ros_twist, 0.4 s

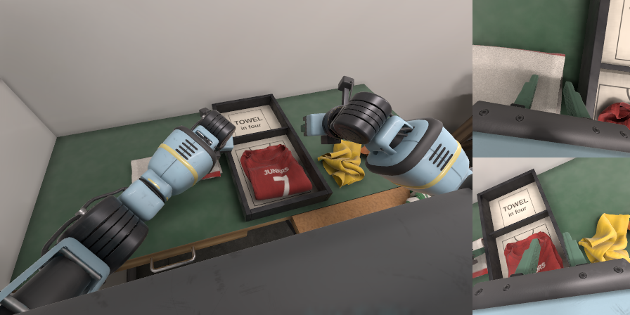R 491 -335 978, 65 -11 -75, -18 -98 -1, 40. L 595 -55 835, 41 8 -91, -8 -99 -12, 45. Base. Head -15 52. Camera 131 -20 1397, 59 -16 -79, -26 -97 0

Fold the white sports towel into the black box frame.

right_twist: {linear: {x: 0.000, y: 0.000, z: 0.000}, angular: {x: 0.00, y: 0.00, z: 0.00}}
right_gripper: {position: 0.040}
left_twist: {linear: {x: 0.002, y: -0.002, z: -0.010}, angular: {x: 0.00, y: 0.00, z: 0.00}}
left_gripper: {position: 0.045}
cmd_vel: {linear: {x: 0.000, y: 0.000}, angular: {z: 0.000}}
head: {pan: 0.00, tilt: 0.00}
